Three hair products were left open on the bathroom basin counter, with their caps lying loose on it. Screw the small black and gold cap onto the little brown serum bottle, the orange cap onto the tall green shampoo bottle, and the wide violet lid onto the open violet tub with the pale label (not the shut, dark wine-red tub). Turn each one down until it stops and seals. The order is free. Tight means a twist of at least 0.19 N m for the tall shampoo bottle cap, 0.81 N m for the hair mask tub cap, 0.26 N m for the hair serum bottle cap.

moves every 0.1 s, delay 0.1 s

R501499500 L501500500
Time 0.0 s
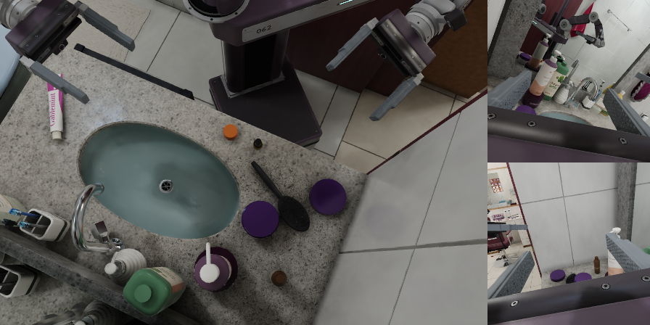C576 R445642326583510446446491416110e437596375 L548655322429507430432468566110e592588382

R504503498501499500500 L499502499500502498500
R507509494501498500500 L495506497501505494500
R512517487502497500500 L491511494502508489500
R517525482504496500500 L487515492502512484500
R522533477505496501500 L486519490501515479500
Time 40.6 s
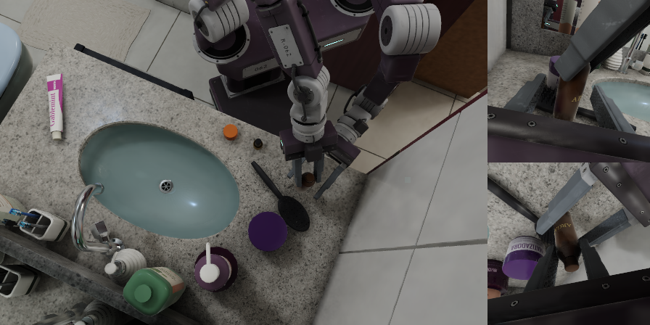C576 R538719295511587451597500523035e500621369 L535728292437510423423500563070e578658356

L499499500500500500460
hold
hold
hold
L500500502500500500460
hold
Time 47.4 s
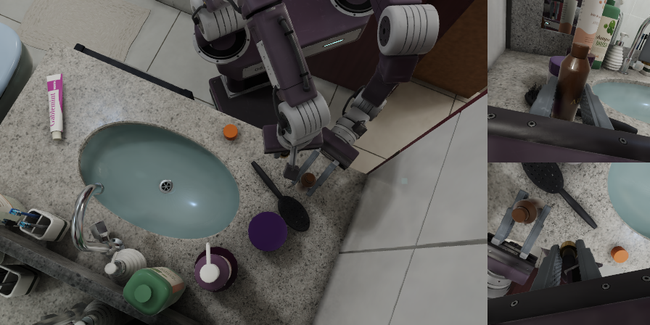C576 R525709309499600504401499489024e499624361 L535728292437510423423500563034e577658356

R526478476497495499500
R521493481497496499500
R515507486498497499500
R508513493
R503512498
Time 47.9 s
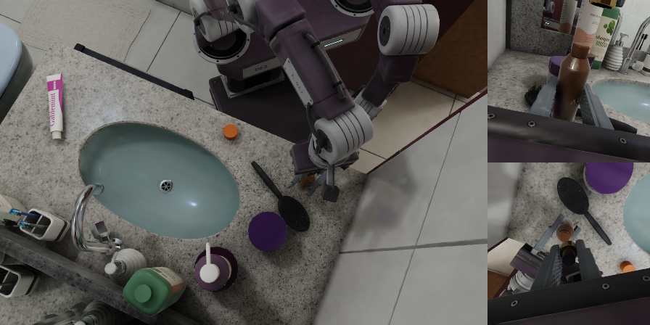C576 R537701297499600501402500481024e506630352 L535728292437510423423500563034e577658356

R501506501
hold
R500499501
hold
R500500501
R501504501 L501500501500500499500
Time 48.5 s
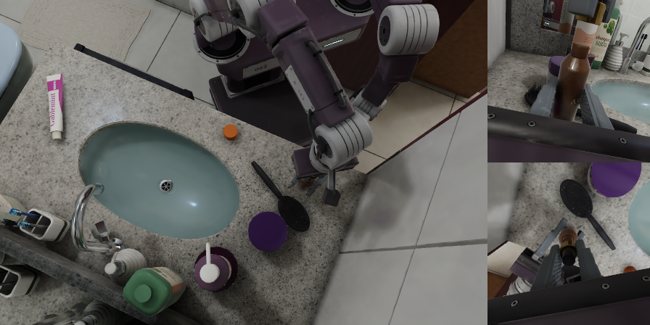C576 R538704296500600500402500480024e507631351 L535727292437510423423500563034e577658356

R501508502 L501500502501500498500
R501509502 L501499502501500498500
R500508501 L501499501501500498500
R500507501
R500506501 L500499501
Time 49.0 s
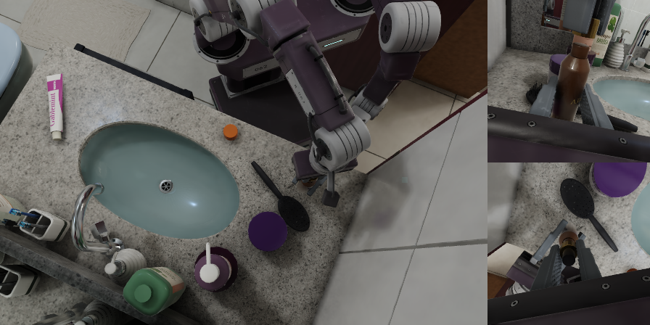C576 R539708296500600500402500480024e507631351 L535728292437513423423501563034e577656357

R500505501
R500504502
R500502502
R500500501
hold
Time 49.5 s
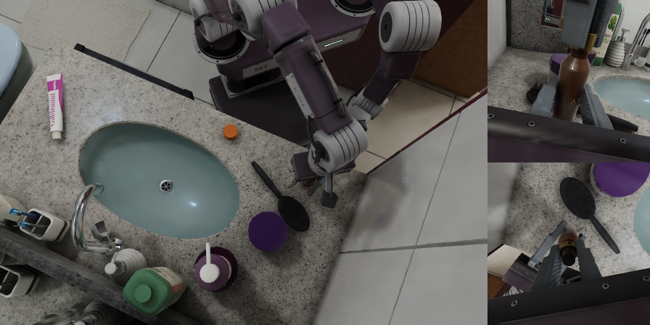C576 R539711296500600500402500480024e508631351 L535728292437514423423501563034e577656357

hold
R500501501
R500503501
R500503502
R499502502499502500500
R500500501500514500500
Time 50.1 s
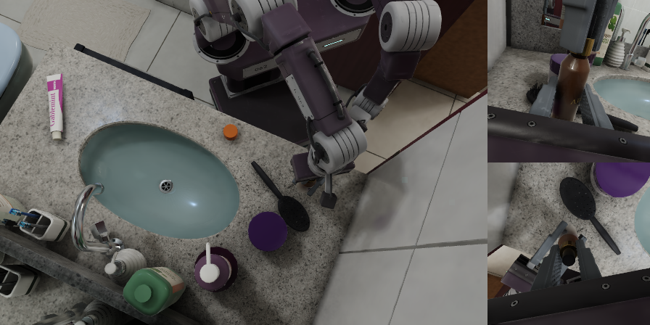C576 R539713296500600500402500481024e508631351 L535728292437514423423501564034e577656357

R500500501500528500500
R500500501500541500500
R500500501500550500500
R500500501500554500500
R500500501499554500500
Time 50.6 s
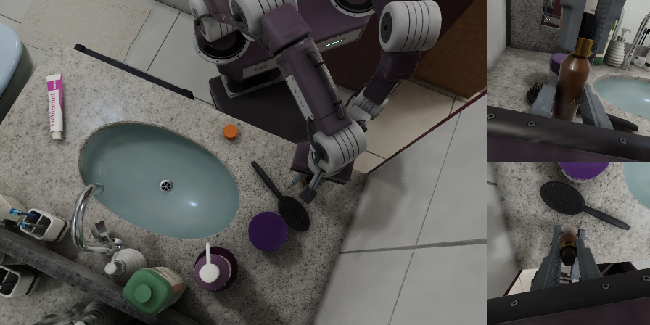C576 R539713296500600500407500537024e508632350 L535728292437514423423501564034e577656357

R500500501499555500500
R500500501500555500500
R500500501500555500500
R500500501499555500500
R500500501499555500500
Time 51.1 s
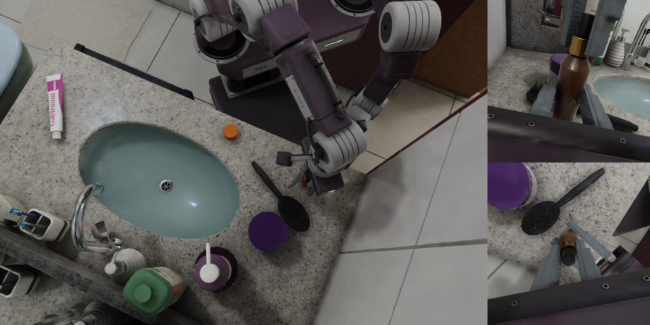C576 R539713296500600501484499599024e508632350 L535728292437513423423501564034e577656357

R500500501500555500500
R500500501500555500500
R500500501500555500500
R499500501499555500500
R499500501499555500500
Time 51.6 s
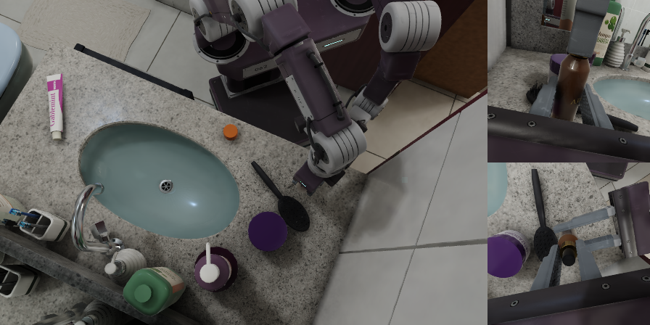C576 R539713296500600500577500564024e508632350 L535728292437513423423501563034e577656357

R499500501500555500500
R500500501500555500500
R500500501500555500500
R500500501500555500500
R499500501500555500500
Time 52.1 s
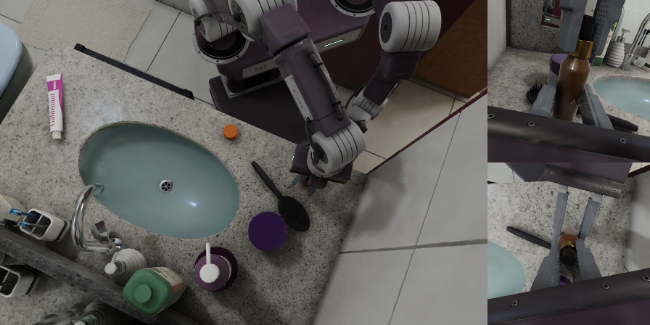C576 R539713296500600500594500467024e508632350 L535728292437513423423501563034e577656357

R499500502500555500500
R500500502500555500500
R500499501500554500500
R500499501500552500500
R500500501500549500500
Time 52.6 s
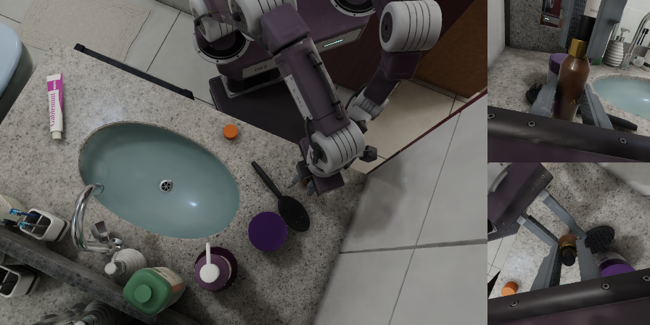C576 R538713296500600500522500402024e507631350 L535728292436514424423501564034e578656357

R500500501500541500500
R501499502500531500500
R500499501500518500500
hold
hold
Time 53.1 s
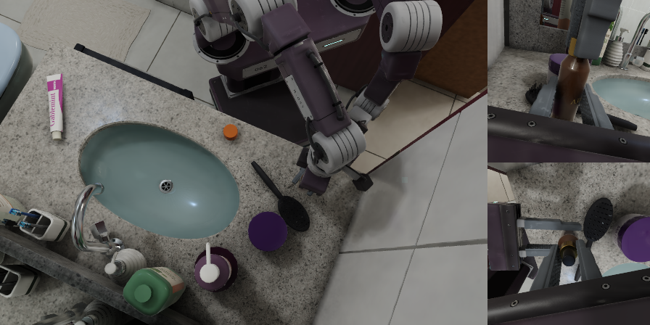C576 R538713296500600500460500408024e508632350 L535728292436513424424501564034e578656357

hold
R500499501499501500540
hold
hold
hold
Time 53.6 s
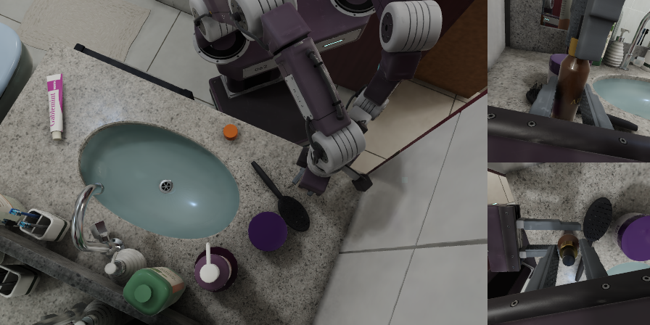C576 R539713296500600500459500409048e508631351 L535728292437513424423501564034e578656357

R500500502500501500500
hold
R500499501500494500500
R500498501500481500500
R500497501500469500500
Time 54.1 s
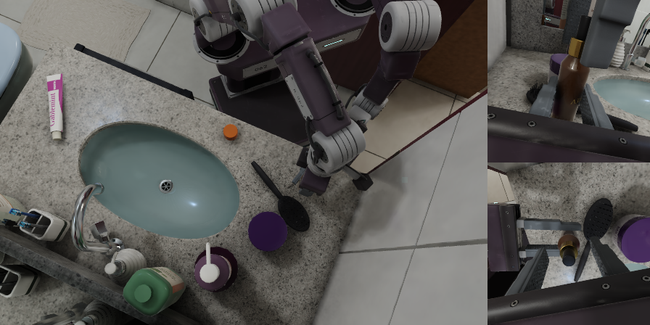C576 R539713296500600500465500406064e508631350 L535728292437514423423501563034e577656357

R500496501500459500500
R500496501500453500500
R500497501500451500500
R500498501500450500500
R500498501499450500500
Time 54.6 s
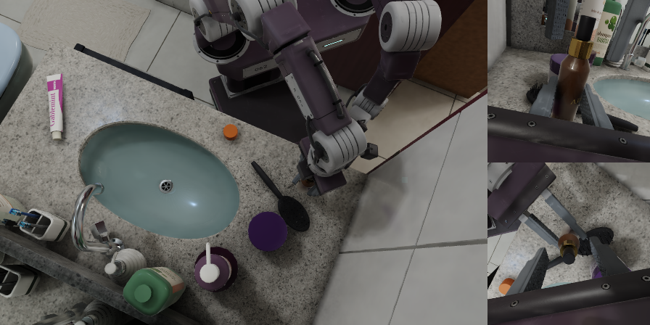C576 R539712296500600500544500410064e507631351 L535728292437514423423501563034e577656357

R500499501497451501500
R500500500494453501500
R499501499491455501500
R499503499487457502500
R499506499483461503500
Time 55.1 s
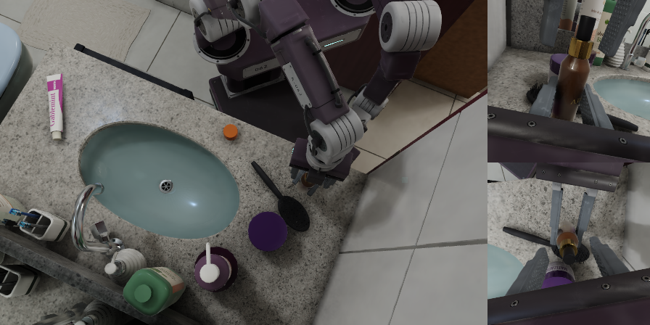C576 R538713295502599490598496478064e506629354 L535728292437513423423501563034e577656357

R499509499480468504500
R498511499479478503500
R499510499480489500500
R501507501485496497500
R505505504491498496500
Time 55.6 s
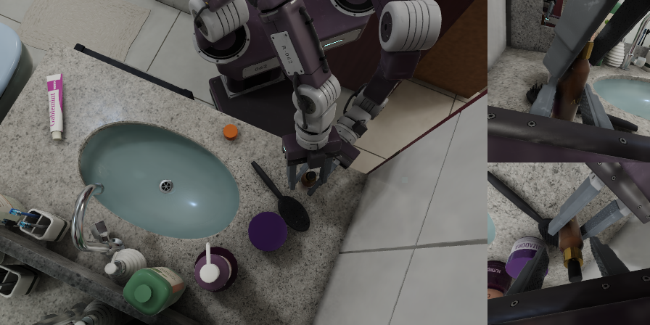C576 R538718294508590457598502522064e501622366 L535728292437513423423501563034e577656357

R505503505495499497460
hold
hold
hold
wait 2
L499499501500500500536
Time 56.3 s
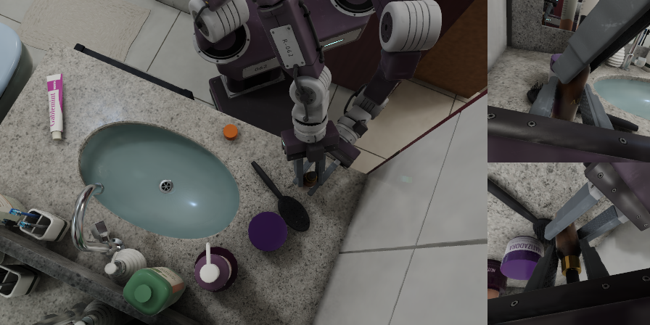C576 R539719295511587451597500523035e501621369 L536728292437513423423501563034e578656357

hold
hold
hold
hold
hold
L505498508
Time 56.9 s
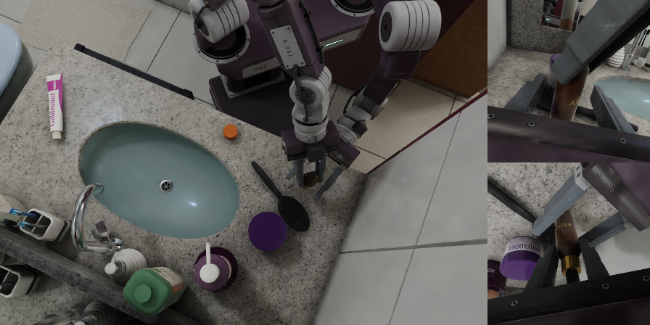C576 R539720295512587451597500523035e501621369 L535728292437513423423501563070e577656357

L511497515
L519496523
R500498500 L524493530500501500500
R500496495500501500500 L527484536500504501500
R501493488500502500500 L527473538500507501517
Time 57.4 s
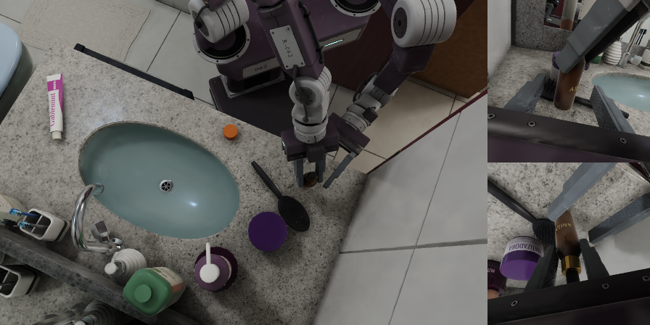C576 R539719295511587452597500523035e501622368 L544725303437514424423501564070e589651361

R502489481499502500500 L523461536498511500500
R501485474499502500500 L517454532497514500534
R499484465499502500500 L512453529497515499500
R498485458 L509456526497514499500
R496488454 L505461522499511500500
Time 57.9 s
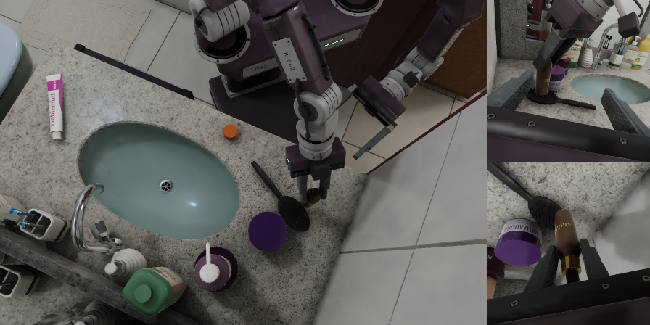C576 R540714283510587451598500520035e503624363 L554706319424512436436503577104e598637378

R493491452499499500500 L502465518501509502500
R488495452499498500500 L500471515502507503500
R483498453499498500500 L499477512502505502500
R478502457 L499487508
R475506462498499500500 L499495503500501501500
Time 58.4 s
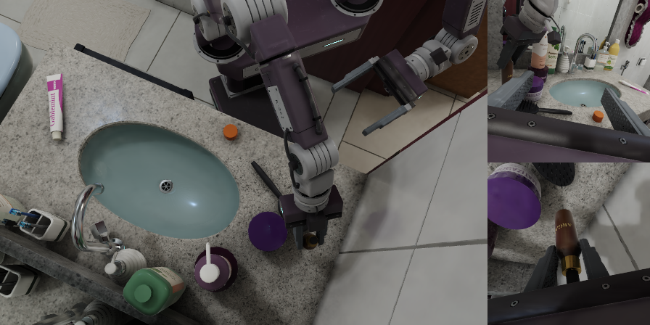C576 R535711257511587452598500522035e504633346 L556689328415511448448500585104e595627391

R474510469
R476514475
R482518483
R488520490
R494519496
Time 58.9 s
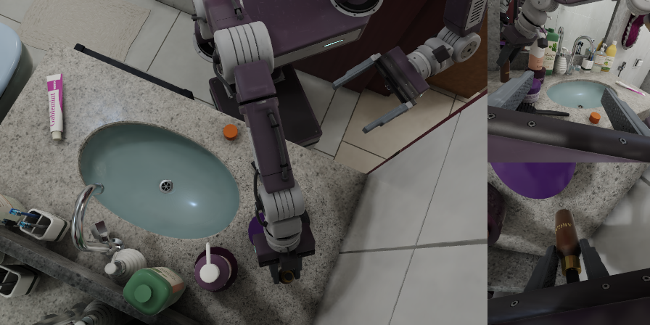C576 R523719241511587451597500523035e500644333 L556688328415511449449500586104e595627391

R498517500500500500500
R499512501
R499509501500500500529
R500504502
hold
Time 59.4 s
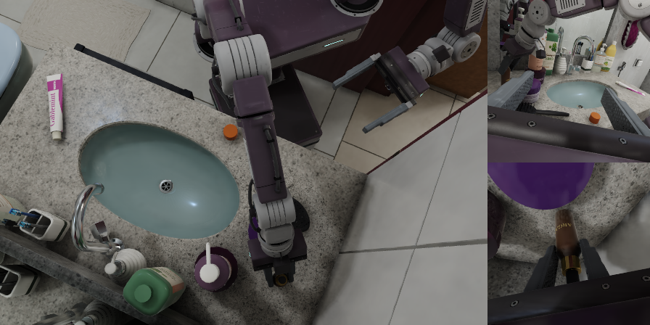C576 R522727240511587451597500523035e500646332 L556688328415511449449500586104e595627391

hold
R500499501
hold
hold
hold
R499491505 L495500498
